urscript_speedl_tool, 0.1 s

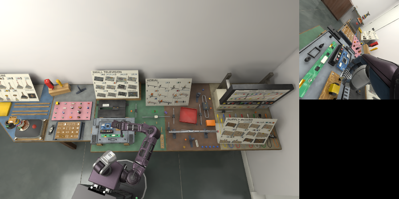R -266 1570 497, 6 97 24, -97 0 23, 19, tips 13 25 104, 20 56 105, 5 56 105, -9 36 47, -18 35 43. Base. Camera 2472, 1 90 43, 100 -1 0

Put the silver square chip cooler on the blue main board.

speedl(in_tool([-0.014, 0.196, 0.006, -0.11, 0.00, -0.50]), a=5)
rq_move(243)
set_thumb([0.000, 0.000, 0.000])
set_index([0.000, 0.000, 0.000])
set_middle([0.000, 0.000, 0.000])
set_ring([0.000, 0.000, 0.000])
set_little([0.000, 0.000, 0.000])
set_base([0.000, 0.000, 0.00])
